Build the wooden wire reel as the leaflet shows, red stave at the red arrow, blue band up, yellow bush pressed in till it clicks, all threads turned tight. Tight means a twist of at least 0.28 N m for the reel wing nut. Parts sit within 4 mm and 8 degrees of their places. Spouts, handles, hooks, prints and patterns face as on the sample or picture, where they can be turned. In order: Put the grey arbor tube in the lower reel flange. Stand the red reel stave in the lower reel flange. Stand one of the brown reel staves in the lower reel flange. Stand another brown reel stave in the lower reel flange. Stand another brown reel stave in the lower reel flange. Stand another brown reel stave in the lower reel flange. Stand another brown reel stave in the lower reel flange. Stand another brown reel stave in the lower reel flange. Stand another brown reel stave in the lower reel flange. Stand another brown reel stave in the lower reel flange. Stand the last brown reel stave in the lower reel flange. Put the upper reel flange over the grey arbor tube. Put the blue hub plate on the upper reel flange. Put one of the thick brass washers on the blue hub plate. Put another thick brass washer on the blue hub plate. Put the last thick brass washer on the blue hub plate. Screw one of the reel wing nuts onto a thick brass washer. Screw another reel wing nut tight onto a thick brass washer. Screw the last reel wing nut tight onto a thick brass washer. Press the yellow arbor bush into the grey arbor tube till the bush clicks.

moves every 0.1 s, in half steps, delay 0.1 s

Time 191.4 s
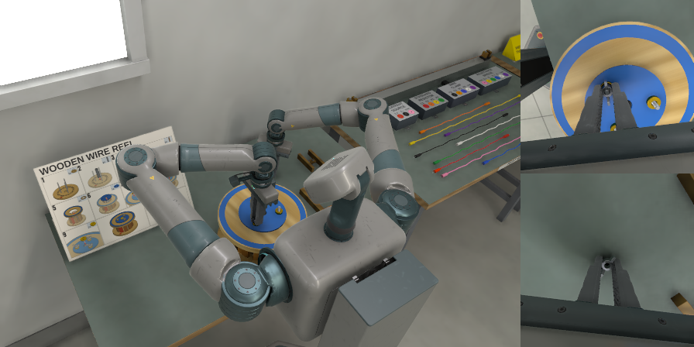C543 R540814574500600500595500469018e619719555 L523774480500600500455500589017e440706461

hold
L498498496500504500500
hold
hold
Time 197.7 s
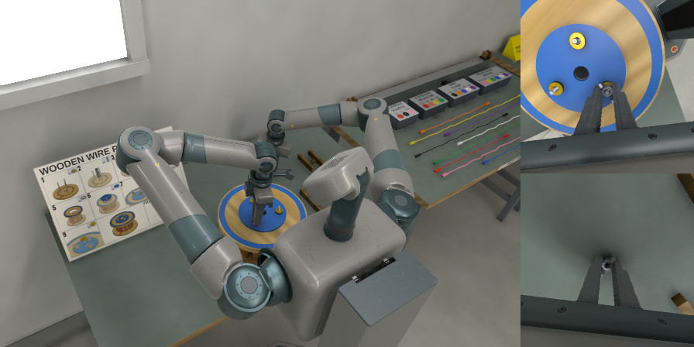C543 R540814574500600500595500469018e619719555 L523774480500600501512501401018e443688458

L500498497498656499500e488542506
L500498497498654499500
L500498497498654499500
L500498497500654500500e489538505
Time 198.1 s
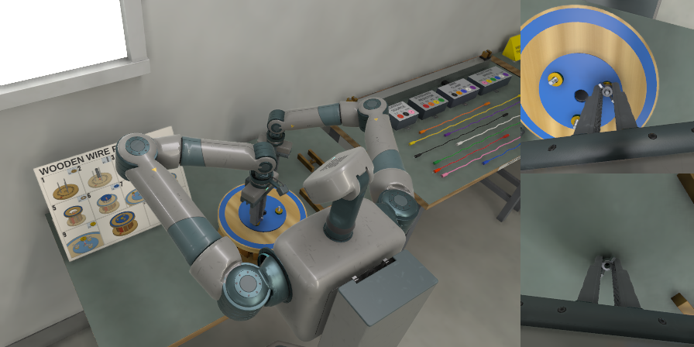C543 R540814574500600500595500469018e619719555 L523774480500600501433501426018e441694459

L500498497500656500500
L500498497500656500500
L500498497500656500500
L500498497500654500500e497532505
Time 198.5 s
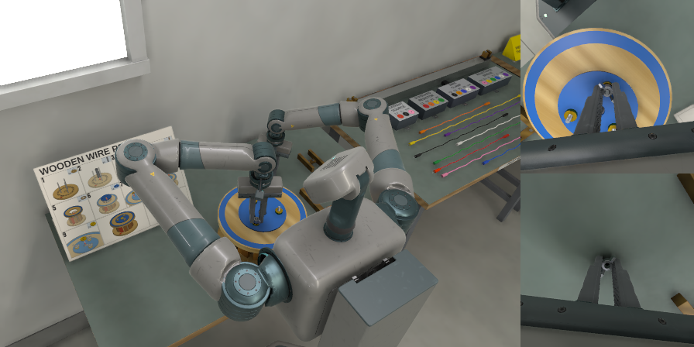C543 R540814574500600500595500469018e619719555 L523774480500600500400500503018e440700460

L500498497500654500500
L500498497500654500500
L500498497500648500500
L500498497500608500500
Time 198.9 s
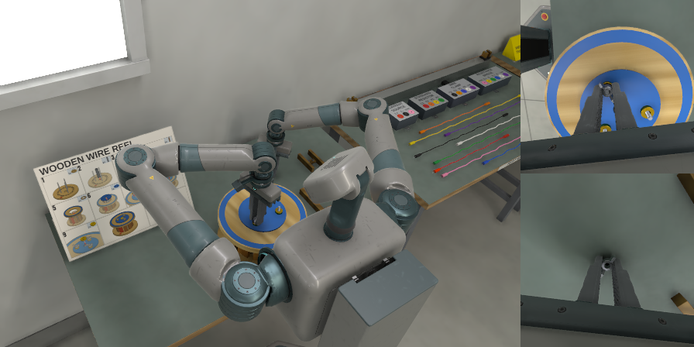C543 R540814574500600500595500469018e619719555 L523774480500600500436500577018e440705461

L500498497500562500500
hold
hold
hold
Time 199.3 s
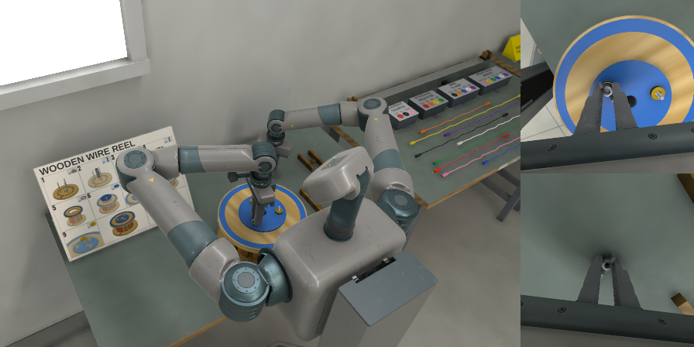C543 R540814574500600500595500469018e619719555 L523774480500600500468500595018e440708462

hold
L500498497500454500532e496488495
L500498497500406500500
L500498497500368500500
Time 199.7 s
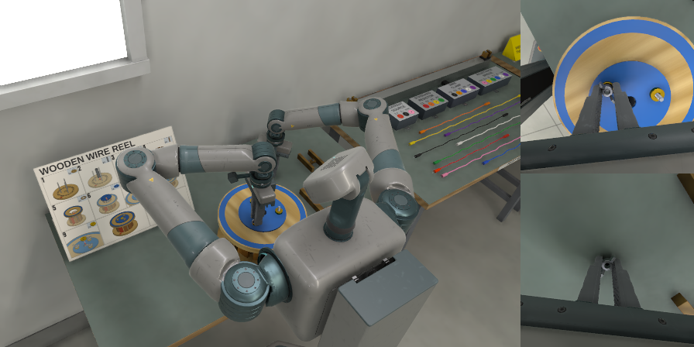C543 R540814574500600500595500469018e619719555 L523774480500600500458500591036e440708462

L501498496500354500500
L498498496500350500500e503470492
L501500496500348500500
L500498497500348500500
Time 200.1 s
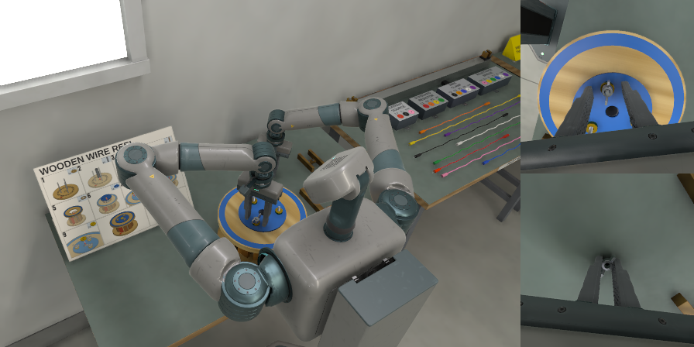C543 R540814574500600500595500469018e619719555 L523774480500600500406500534050e440703461

L500498497500348500500
L500498497500348500500e503466492
L500498497500348500500
L500498497500348500500
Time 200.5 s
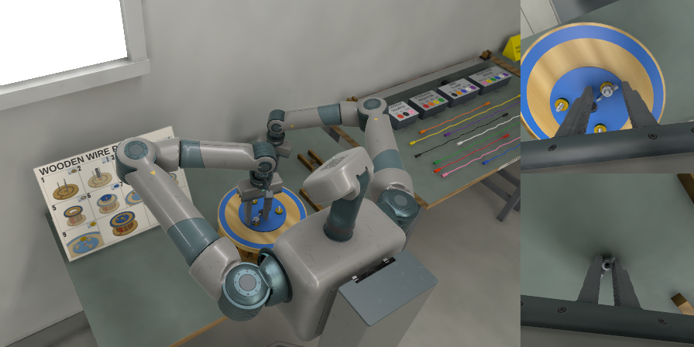C543 R540814574500600500595500469018e619719555 L523774480500600500412500453050e441698460

L500498497500348500500
L500498497500348500500e506466492
L500498497500346500500
L500498497500346500500
